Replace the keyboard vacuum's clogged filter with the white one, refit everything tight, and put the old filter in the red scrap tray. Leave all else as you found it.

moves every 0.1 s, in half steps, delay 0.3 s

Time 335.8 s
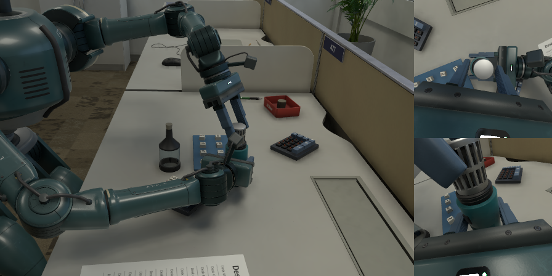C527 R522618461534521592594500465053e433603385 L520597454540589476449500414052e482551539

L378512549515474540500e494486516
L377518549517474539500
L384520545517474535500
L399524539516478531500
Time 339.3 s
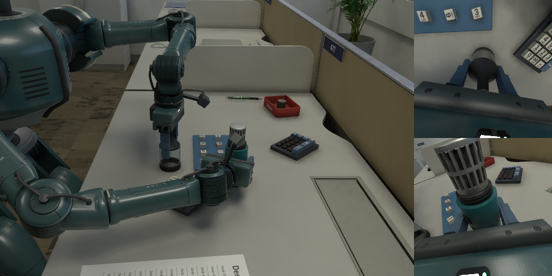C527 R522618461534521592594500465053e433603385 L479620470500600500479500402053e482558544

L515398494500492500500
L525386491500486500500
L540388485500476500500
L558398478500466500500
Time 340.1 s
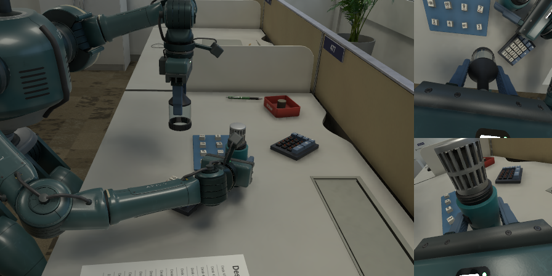C527 R522618461534521592594500465053e433603385 L487587467501600500496500400053e480542541

L597486466499442498500
L585498469499450498500
L560510478501466498500
L530520490501484498500
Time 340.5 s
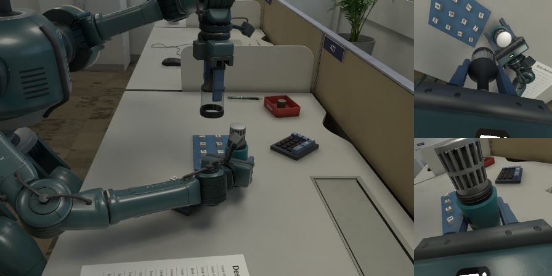C527 R522618461534521592594500465053e433603385 L507577459499600500537500407053e479538526

L510520497
L502512501
hold
L500502500
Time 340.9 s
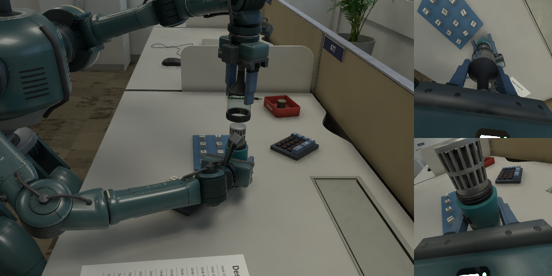C527 R522618461534521592594500465053e433603385 L519577454500600500559500420053e477539514

hold
hold
L500512500499500498500
L498524501
L498538501
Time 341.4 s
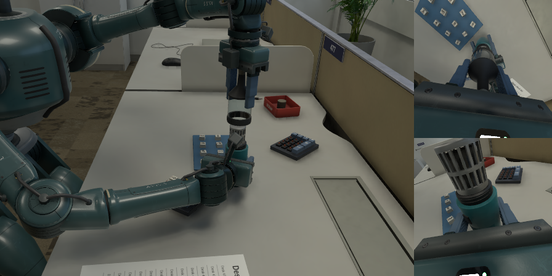C527 R522618461534521592594500465053e433603385 L520579454500600500559500420053e478540514

L500544500502500499500
L500544500
L500536500
L500526500
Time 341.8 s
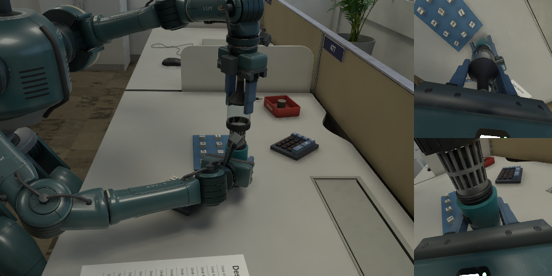C527 R522618461534521592594500465053e433603385 L519582454501600500559499420053e479542516

L501518502
L501512502
L500510500
hold
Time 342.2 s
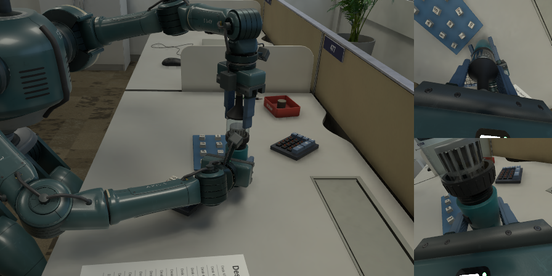C527 R522618461534521592594500465053e433603385 L519592454502600501559500420053e480545517

hold
hold
L502506499500526500500
L500506500500556500500
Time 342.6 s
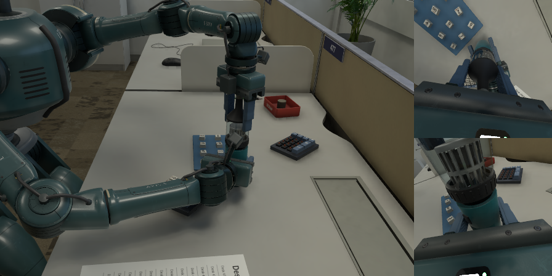C527 R522618461534521592594500465053e433603385 L519593454502600501559499420053e480546518

L500506500500586500500
L500506500502608499500
L500506500502618501500
L500504500502620501500
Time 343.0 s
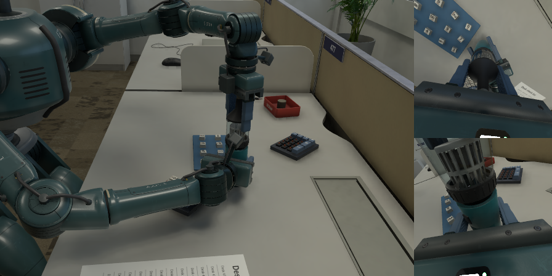C527 R522618461534521592594500465053e433603385 L519593454502600500543500410053e480546518

L500504500502620501500
L500504500502620501500
L500504500502620501500
L498504501502620499500
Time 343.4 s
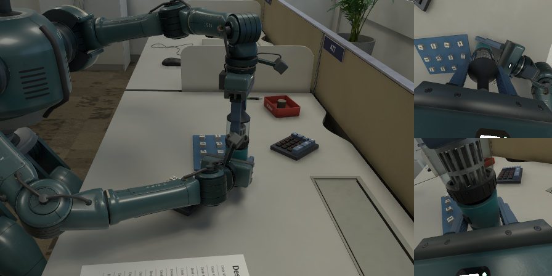C527 R522618461534520592594500465053e433603385 L519593454502600500464501407053e481547518

L499504502502620499500
L500504500504620501500
L500504500504620501500
L500502500504620499500
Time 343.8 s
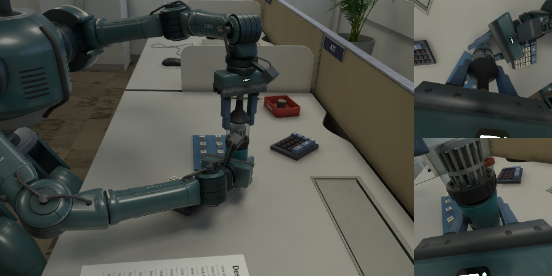C527 R522618461534520592594500465053e433603385 L519593454502600499406501467053e481549518

L501502502502620499500
L500502500502620499500
L500502500502618499500
L500502500504618499500
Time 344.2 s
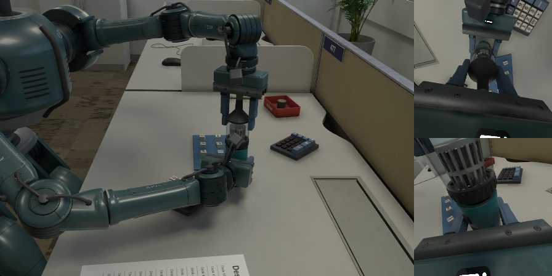C527 R522618461534520592594500465053e433603385 L519593454501600500409501541053e481550518

L500502500504618499500
L500502500502614499500
L501500502502586499500
L501500502502552499515
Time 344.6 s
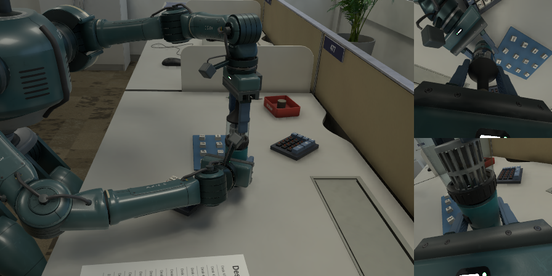C527 R522618461534520592594500465053e433603385 L519593454501600500483501599053e481551518

L500500500502524499500
hold
hold
hold
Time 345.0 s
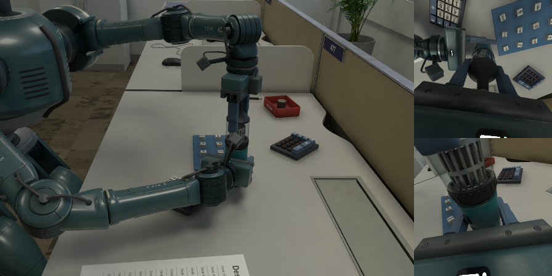C527 R522618461534520592594500465053e433603385 L519594454501600500544500590057e481551518

hold
L500500500500466500500
L500500500500430500500
L500502500500406500500
L500502500498394501500e499490502
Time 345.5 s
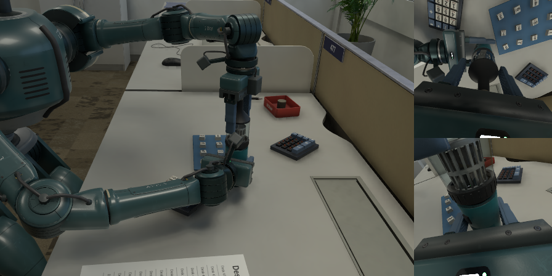C527 R522618461534521592594500465053e433603385 L519594454502600500547499588068e481551518

L500500500498388501500
L501500502498386501500
L502500499500388500500
L502500501500388500500
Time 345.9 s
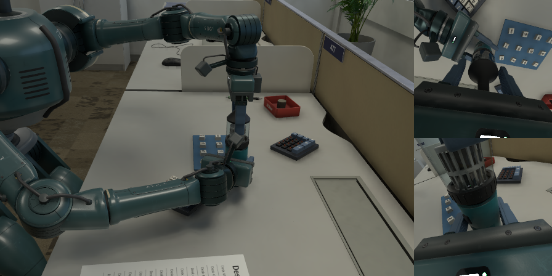C527 R522618461534521592594500465053e433603385 L519594454501600500487500599068e481550518

L500500500498388501500
L500500500498388499500
L500500500500388500500
L500500500500388500500
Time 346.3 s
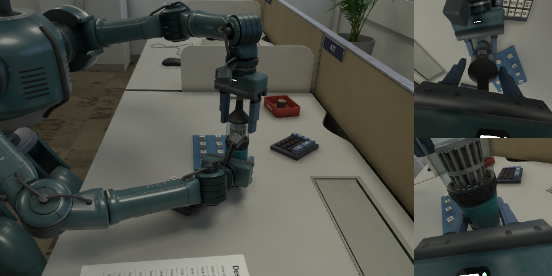C527 R522618461534521592594500465053e433603385 L519594454501600501418501557068e481549517

L500502500498388501500
L500502500498386501500
L501500502500386500500
L500500500500388500500
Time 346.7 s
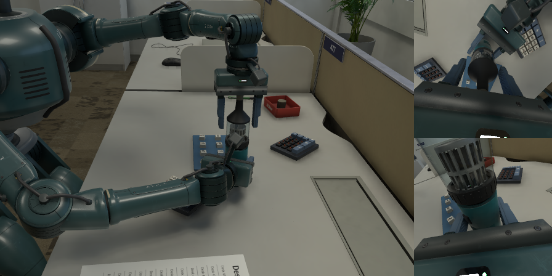C527 R522618461534521592594500465053e433603385 L519593454501600500402501479068e481548518

L500500500498388501500
L502500499498388501500
L502500499500388500500
L500500500500390500500
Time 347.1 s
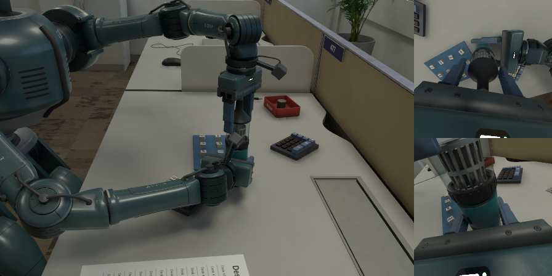C527 R522618461534521592594500465053e433603385 L519594454501600500450501414068e481548518

L500500500500406500500
L501500502498428501460
L500502500500458500460
L500500500500484500460
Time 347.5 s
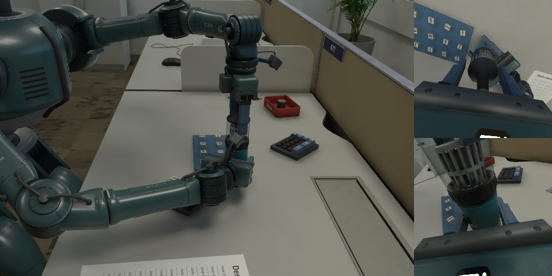C527 R522618461534521592594500465053e433603385 L519594454501600500529500404068e480547518

L500500500500498500460
L500500500500500500490
L500500500501502502490
L500500500501506502490
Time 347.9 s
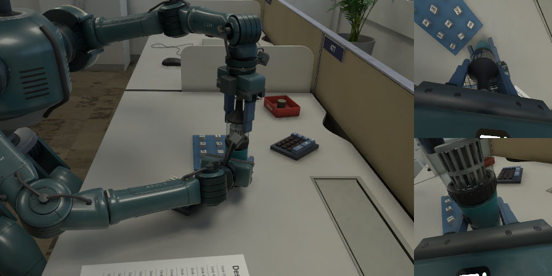C527 R522618461534521592594500465053e433603385 L519594454501600500560499420053e480546518

L500500500500526500500
L500500500500554500500
L500500500500584500500
L500500500500606500500
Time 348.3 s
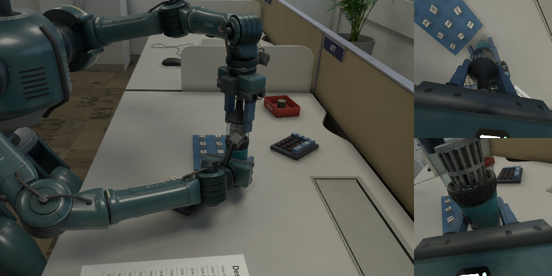C527 R522618461534521592594500465053e433603385 L520594454501600500559499419053e480546518

L500502500500616500500
L500502500502618499500
L500502500502618499500
L500502500502618499500
